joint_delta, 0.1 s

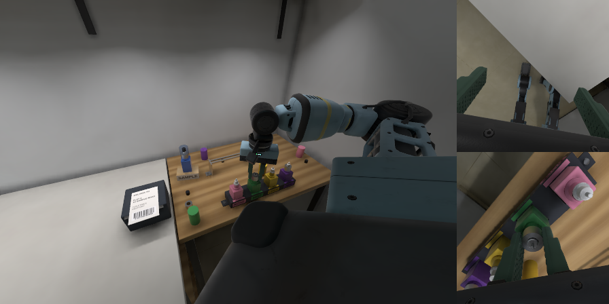R joints 99 103 -64 133 96 -89 -81, 315 -451 93, 1 -1 -100, 93 38 1, 24. L joints 152 34 -90 105 119 -99 73, 442 134 272, 0 0 -100, 0 -100 0, 110. Torso joints 338. Head -57 34. Camera 184 -74 457, 45 -69 -57, -84 -54 0

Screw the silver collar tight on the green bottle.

R481503516498505509772476 E500500
